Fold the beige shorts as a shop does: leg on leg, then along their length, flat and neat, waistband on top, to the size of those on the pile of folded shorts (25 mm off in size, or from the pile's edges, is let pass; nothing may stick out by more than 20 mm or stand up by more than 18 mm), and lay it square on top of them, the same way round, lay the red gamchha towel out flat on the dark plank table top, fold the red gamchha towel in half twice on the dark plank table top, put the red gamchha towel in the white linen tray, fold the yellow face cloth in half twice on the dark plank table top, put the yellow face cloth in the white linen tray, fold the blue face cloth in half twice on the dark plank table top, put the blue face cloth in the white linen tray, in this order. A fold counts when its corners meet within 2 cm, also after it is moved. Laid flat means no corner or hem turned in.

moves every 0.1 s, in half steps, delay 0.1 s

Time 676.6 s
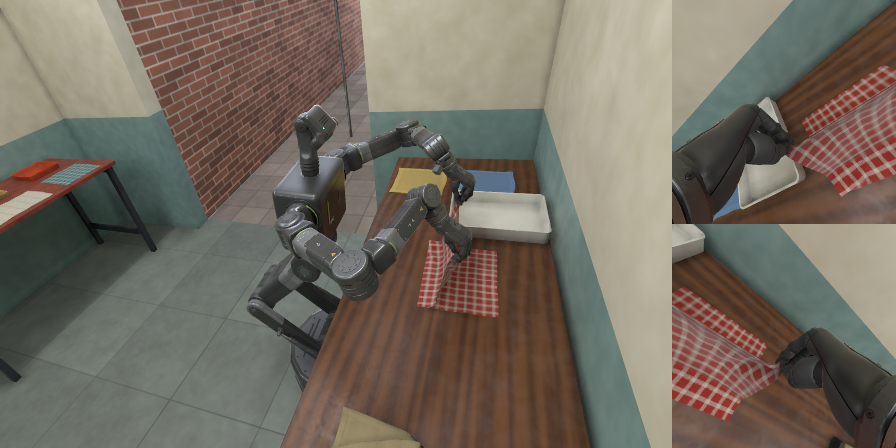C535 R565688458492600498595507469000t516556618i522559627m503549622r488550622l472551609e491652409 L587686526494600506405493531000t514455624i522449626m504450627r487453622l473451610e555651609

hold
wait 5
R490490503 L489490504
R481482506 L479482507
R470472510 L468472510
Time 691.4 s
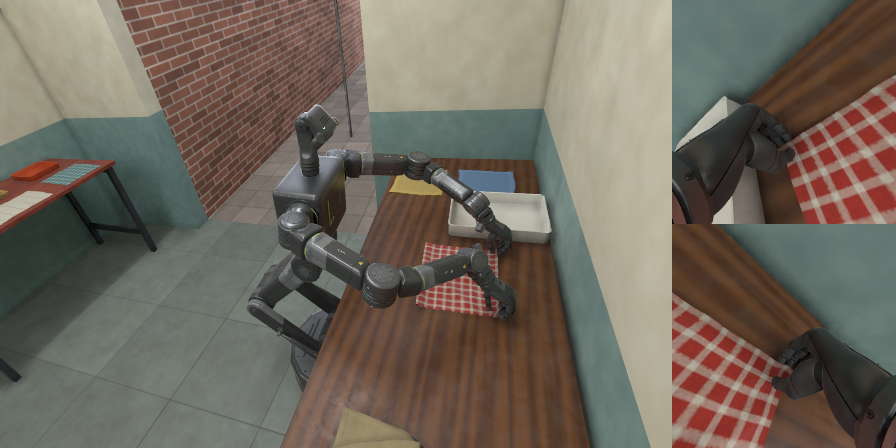C535 R598740447492600499595507470020t515527625i521560625m504564626r488561622l473563609e506678424 L621740515494600506405492531010t516466624i521441625m504441625r487441622l473440609e559677587

R506498498499500496500 L505498496498500494500i500496500m500496500
R508498498499500496500t500499500i500504501m500502500r500504500l500504500 L505498496t500504500i500496500m500495500r500496500l500496500
R508498498498500494500m500502500 L508498498499500496500
R510498497t500497500i500504500m500504500r500504500l500504500 L510498497499500496500t500504500i500496500m500496500r500496500l500496500
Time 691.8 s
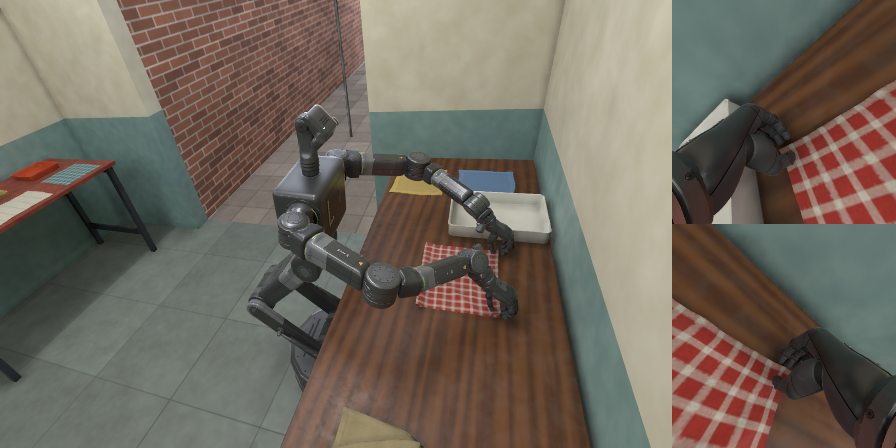C535 R599741447494600498595505469021t515529624i521564625m504565625r488565622l473567609e506678424 L623741514497600505405495531020t515471624i521436625m504435625r487435622l473433609e559678586

R511498494499500496500m500503500 L510498497498500494500
R513498496499500496500t500496500i500504500m500504500r500503500l500503500 L510498497t500504500i500496500m500497500r500496500l500496500
R513498496499500496500 L510498499499500496500
R513498496499500496500t500497500i500503500m500502500r500503500l500503500 L510498499t500503500i500497500m500497500r501497500l500497500
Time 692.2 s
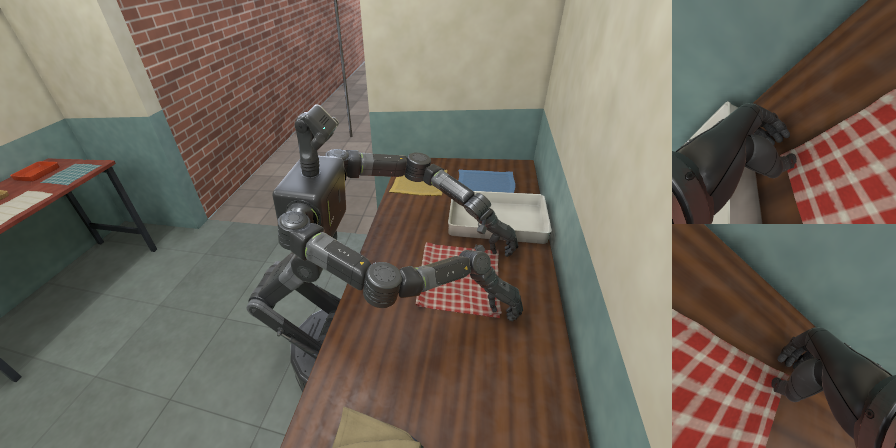C535 R602741446497600497595502469028t515525624i521568625m504569625r488569622l473571609e507679425 L625741514499600504405498531028t515475624i521431625m504432625r487431622l473429609e559678585

R510496497r500502500l500502500 L508498498499500496500
R506496498499500498500m500501500 Lr500499500
L500496500
hold
